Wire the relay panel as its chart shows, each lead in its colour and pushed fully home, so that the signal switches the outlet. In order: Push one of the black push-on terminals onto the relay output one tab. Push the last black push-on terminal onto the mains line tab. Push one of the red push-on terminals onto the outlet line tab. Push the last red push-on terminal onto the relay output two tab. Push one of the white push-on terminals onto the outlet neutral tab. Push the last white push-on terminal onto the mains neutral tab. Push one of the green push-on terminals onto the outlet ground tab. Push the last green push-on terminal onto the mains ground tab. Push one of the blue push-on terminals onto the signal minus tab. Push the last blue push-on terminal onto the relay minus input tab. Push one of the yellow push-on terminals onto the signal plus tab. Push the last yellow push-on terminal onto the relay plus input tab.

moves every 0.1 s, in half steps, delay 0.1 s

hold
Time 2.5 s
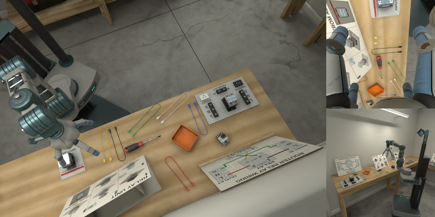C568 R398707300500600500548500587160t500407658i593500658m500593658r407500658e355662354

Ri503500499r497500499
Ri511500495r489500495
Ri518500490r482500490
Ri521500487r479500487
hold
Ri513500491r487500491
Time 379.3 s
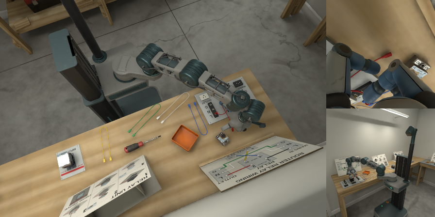C568 R569777335490599509409494460011t500486630i476500599m500516629r373500635e517706371

R503530490498512501500
R502526496498506501500
R500520497
R502518499
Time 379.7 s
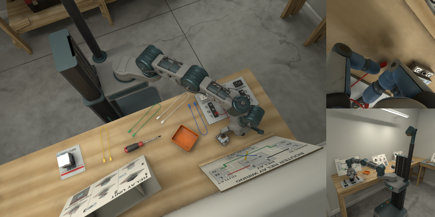C568 R569783332489599509405492469011t500486630i476500599m500516629r373500635e518712368

R502512499
R501508502
hold
hold
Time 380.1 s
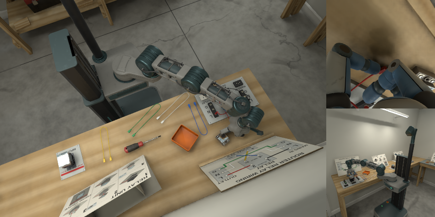C568 R569786332488599509405492469011t500486630i476500599m500516629r373500635e519713368

hold
Rt500504502m500497501
R500500500
Rt500504502
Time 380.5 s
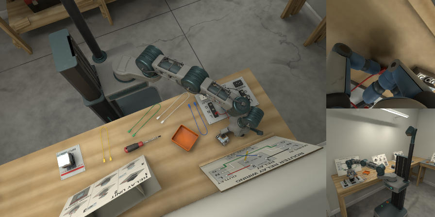C568 R569786332488599509405492469010t500487630i476500599m500515629r373500635e519713368

Rt500504502m500497501
Rt500504502
R500502500500502500500t500504502m500497501
Rt500504502m500497501
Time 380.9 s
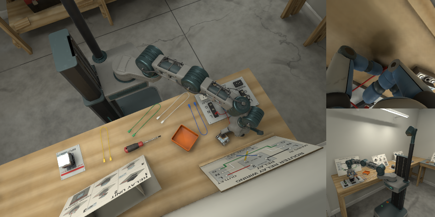C568 R570786332489599509405492469002t500492632i476500599m500513631r373500635e519713368

Rt500504502m500497501
Rt500504501m500497501
Rt500504501
R497508500t500504501
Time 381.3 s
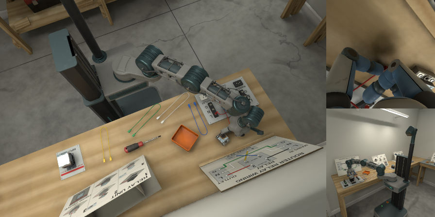C568 R570785332489599509405492469001t500495634i476500599m500515635r374500636e519713368

Rm500496498
hold
R497510500t500502499
R497506500
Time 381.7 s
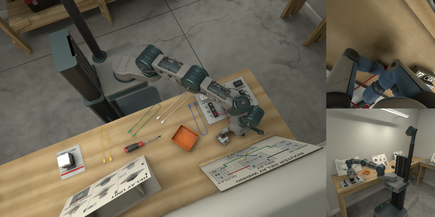C568 R570785332489599508405492469001t500496636i476500599m500516636r374500636e519712369

R497502500
R497494500m500496498
R497484500
R497472500t500502499
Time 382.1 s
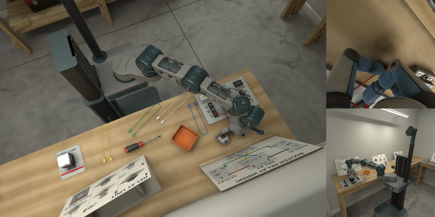C568 R570784332489599509405492469001t500496636i476500599m500516636r374500636e519712368

R500464503502498499500
R503458508500494497500
R507456512501488494500
R510452523501480492500
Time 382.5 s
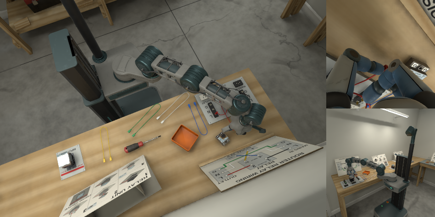C568 R570777332490599509406493467001t500496637i476500599m500516637r374500636e518709368

R511450527501476489500
R511448530502472486500
R511446533500466484500
R509442534498462484500e484456538
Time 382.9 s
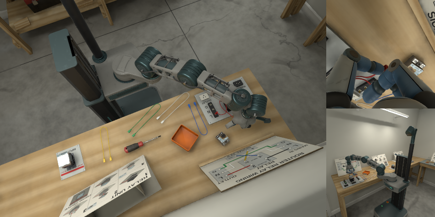C568 R573767337496600507412500452001t500496637i476500599m500516637r374500636e515699369

R509442537496462485500
R507444535494464487500
R506454523495470491500
R505468519495478494500
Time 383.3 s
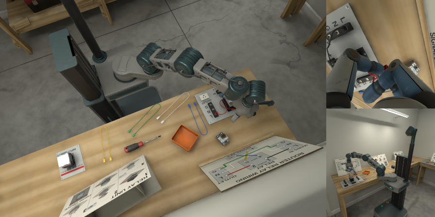C568 R576754344505600504429507430001t500496637i476500599m500516637r374500636e511691378

R504482512498486497500
hold
hold
hold
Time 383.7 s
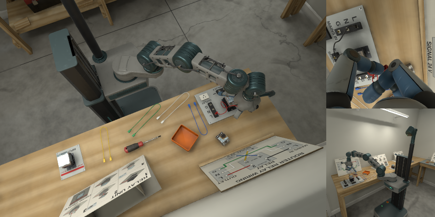C568 R576749347508600503438507422001t500496637i476500599m500516637r374500636e510688380

hold
hold
R498490504498494494500
R494478512494484487500
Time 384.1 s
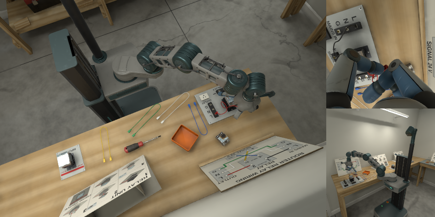C568 R576750347508600503438507422001t500496637i476500599m500516637r374500636e510688380

R490460526487472477500e461460577
R486444531481464469500e443448592
R482434535475456466500
R481434538471454467500
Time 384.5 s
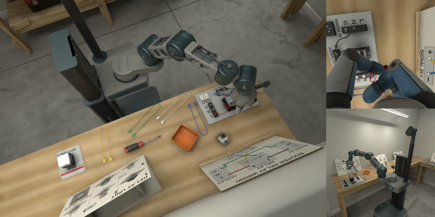C568 R575742351523597498455509411001t500496637i476500599m500516637r374500636e503681394

R480442542467452478500
R476450547466450489500
R473460550464446503500
R470468552463446514500
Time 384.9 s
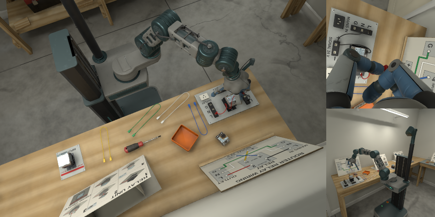C568 R571730360543590489489493401001t500496637i476500599m500516637r374500636e489672412

R471472556462446520500
R471474556463444521500
R468478553463444524500
R467484552463446524500
